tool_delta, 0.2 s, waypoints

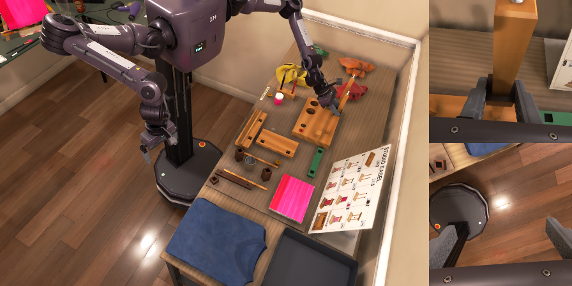R -161 852 611, 0 100 0, -70 0 -72, 110. L 636 1015 985, 68 65 -35, -46 0 -89, 31. Base. Camera 2000, 3 80 61, 100 -3 0

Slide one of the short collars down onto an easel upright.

R500500500 L465500529500500500469
